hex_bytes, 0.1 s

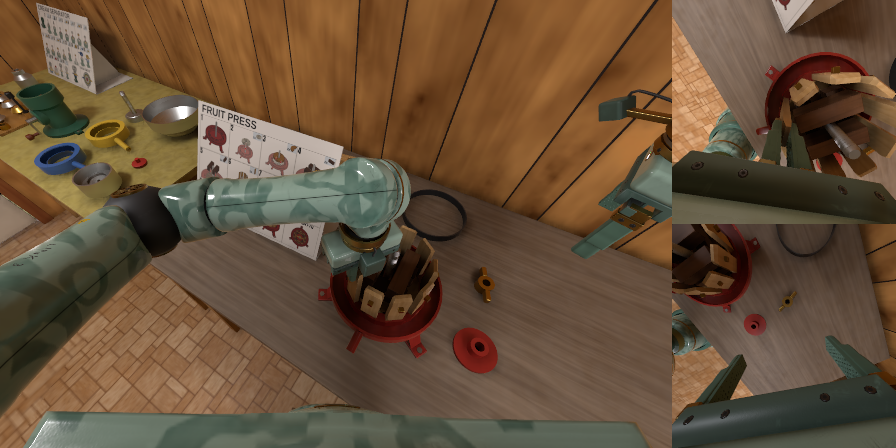R 375 306 234, -1 100 1, 72 0 69, 110. L 36 437 224, -1 100 2, 92 1 39, 9. Base. Camera 629, 0 80 61, 100 0 0

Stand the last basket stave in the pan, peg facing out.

800800800800800800000800800800800800800FFF800800800
